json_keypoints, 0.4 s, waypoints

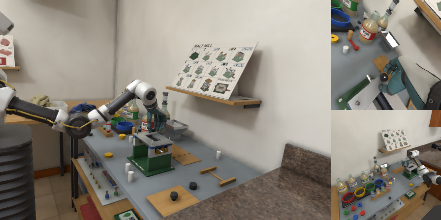R 683 -275 150, 0 0 -100, 89 45 0, 38, tips 15 19 125, 21 73 126, 4 73 126, -12 73 122, -28 74 109. Base. Camera 147 -1114 471, 57 79 -22, 82 -57 8
{"arm": {"points": [682.3, -275.5, 269.8, 656.5, -288.3, 149.7, 708.8, -262.2, 150.0], "thumb": [15.2, 19.0, 124.9], "index": [21.2, 72.5, 125.8], "middle": [3.8, 72.5, 125.6], "ring": [-12.5, 72.9, 121.8], "little": [-27.8, 74.4, 109.5]}, "base": [0.0, 0.0, 0.000]}

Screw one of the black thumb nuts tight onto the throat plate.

{"arm": {"points": [681.8, -274.3, 270.9, 664.0, -282.1, 150.9, 700.0, -265.7, 151.0], "thumb": [15.2, 27.7, 124.4], "index": [21.2, 59.8, 125.9], "middle": [3.9, 61.7, 125.6], "ring": [-12.5, 62.1, 121.9], "little": [-27.9, 66.1, 109.5]}, "base": [0.2, 0.1, 0.000]}
